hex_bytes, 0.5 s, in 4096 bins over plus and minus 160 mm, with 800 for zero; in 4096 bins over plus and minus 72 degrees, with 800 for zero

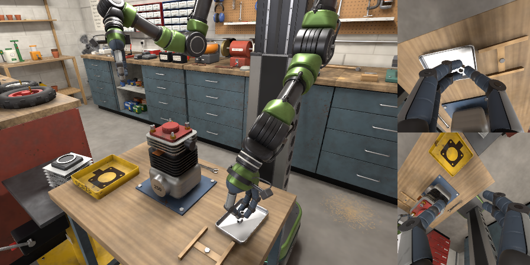R -281 165 833, 0 100 0, -28 0 96, 70, tips 0 -45 145, 12 43 147, -12 43 146. L 96 467 461, -1 100 0, -86 0 -51, 1, tips 0 8 145, 12 -11 146, -12 -9 147. Base. Camera 549, -2 44 90, 100 4 0

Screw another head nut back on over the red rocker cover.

80080080080080080070F8008008008008008008008008004CD919472801802879FFF800800800800800800800800800800800800
